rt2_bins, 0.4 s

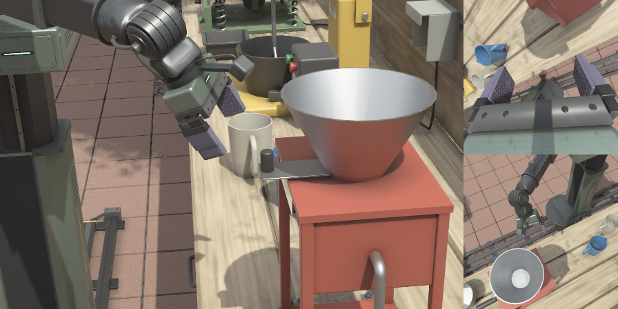R 587 523 1200, -9 46 -88, 90 -35 -27, 94. Camera 1665 489 1654, -91 4 -42, 6 100 -4

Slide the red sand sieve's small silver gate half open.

0 214 126 140 157 77 176 0
